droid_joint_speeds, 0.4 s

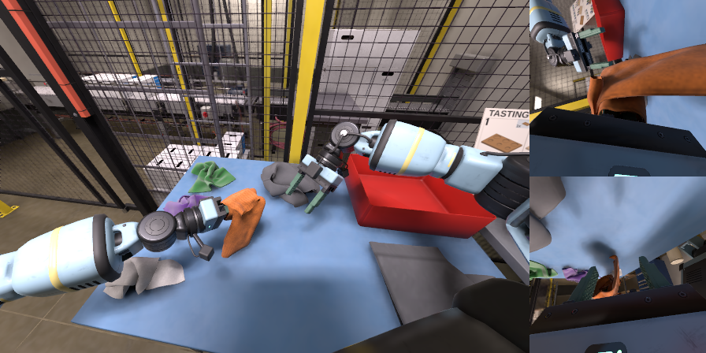R joints 111 52 -88 91 -56 75 -76, 508 -203 136, -19 60 -77, -95 -31 0, 73. L joints 101 36 -97 105 144 0 174, 523 -46 140, 30 -93 -20, 34 31 -89, 4. Torso joints 404. Base. Head -14 40. Camera 197 -21 518, 74 -19 -65, -25 -97 0

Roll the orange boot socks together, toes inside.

[-0.30, -0.24, 0.18, -0.61, 0.46, 0.12, -0.48, 0.29, 0.00, 0.00, 0.00, 0.00, 0.00, 0.00, 0.00, 1.00, 0.000, 0.000, 0.000, 0.000, 0.00, 0.00]
